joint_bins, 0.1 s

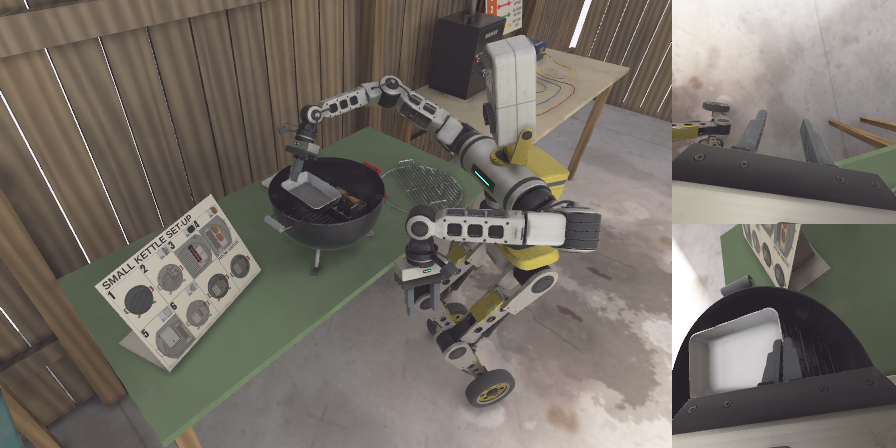R joints -57 138 49 67 -40 53 -17, 623 -270 997, 43 41 -80, 45 -87 -21, 2. L joints -39 137 42 92 -71 91 -58, 461 345 1009, 0 31 -95, 100 0 0, 47. Torso joints 316. Base. Camera 824 880 1773, -22 -73 -64, -96 29 0

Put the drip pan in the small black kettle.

124 126 126 132 127 121 127 0 128 128 128 128 128 128 128 110 128 128 128 128
